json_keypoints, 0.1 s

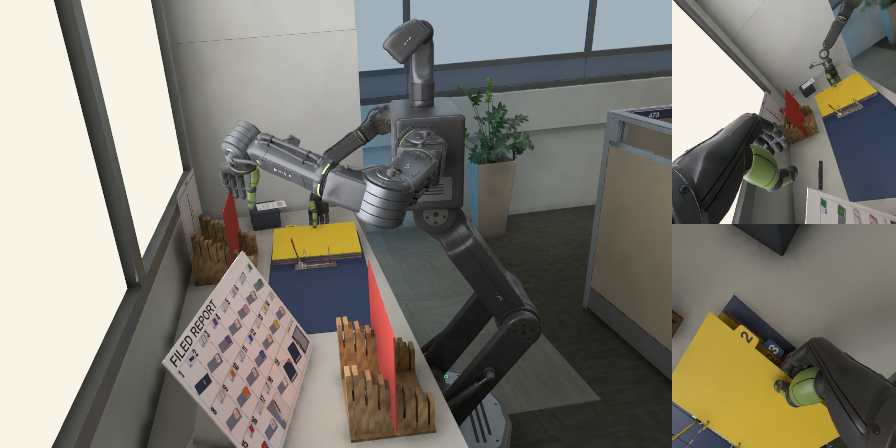R 377 -358 50, -6 83 -55, 20 -53 -82, 0, tips 15 40 123, 21 51 124, 4 49 124, -12 48 121, -28 51 110. L 442 272 392, 9 -23 -97, -34 91 -25, 29, tips 15 -25 124, 21 -69 125, 4 -69 125, -12 -70 122, -27 -72 109. Base. Camera 163 1379 775, 7 -92 -38, -100 -5 -7
{"right": {"points": [383.3, -458.3, 115.6, 374.6, -353.1, 57.7, 378.7, -363.7, 41.3], "thumb": [15.5, 39.8, 123.3], "index": [21.4, 51.0, 124.2], "middle": [4.4, 49.4, 123.8], "ring": [-12.4, 48.2, 121.5], "little": [-27.5, 51.1, 109.6]}, "left": {"points": [431.3, 300.2, 508.0, 433.7, 294.7, 385.7, 450.2, 249.9, 398.0], "thumb": [14.8, -24.7, 124.5], "index": [21.0, -69.0, 125.4], "middle": [4.1, -69.1, 125.2], "ring": [-12.4, -69.6, 121.7], "little": [-27.3, -71.6, 109.3]}, "base": [0.0, 0.0, 0.000]}

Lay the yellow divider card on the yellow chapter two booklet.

{"right": {"points": [380.5, -458.1, 116.3, 372.7, -353.3, 57.5, 376.6, -364.1, 41.1], "thumb": [14.5, 65.8, 111.3], "index": [19.4, 33.0, 115.2], "middle": [4.4, 43.4, 119.8], "ring": [-11.4, 43.8, 118.8], "little": [-26.1, 47.9, 108.4]}, "left": {"points": [431.2, 300.3, 508.0, 433.8, 294.6, 385.7, 450.2, 250.1, 397.9], "thumb": [14.8, -24.8, 124.5], "index": [20.9, -68.1, 125.6], "middle": [4.1, -69.4, 125.2], "ring": [-12.4, -70.3, 121.7], "little": [-27.2, -71.4, 109.3]}, "base": [0.1, -0.1, 0.000]}
